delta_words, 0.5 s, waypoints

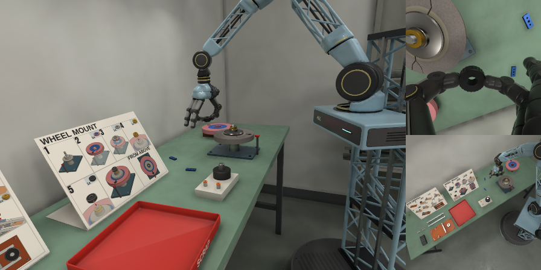R 3 258 1182, 1 100 -1, -84 1 -54, 36, tips 0 -33 159, 30 95 176, 0 26 159, -30 95 176. Camera 439, -2 27 96, 100 6 0

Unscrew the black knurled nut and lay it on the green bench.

R left 49 down 17 near 8 tipaway 1 cw 52 tipleft 1 close 15t500517492i500500500m500476488r500500500
